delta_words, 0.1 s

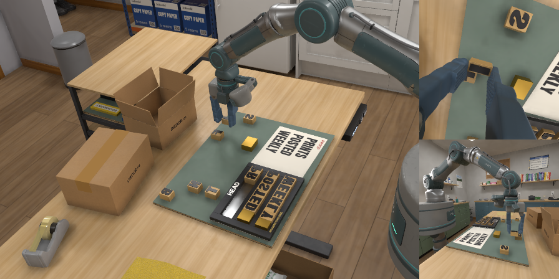R -23 914 1241, -1 100 0, 87 1 -50, 35. Base. Camera 982, -6 62 78, 99 10 0

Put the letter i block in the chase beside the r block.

R right 9 up 3 near 48 tipaway 0 close 10 B500500500
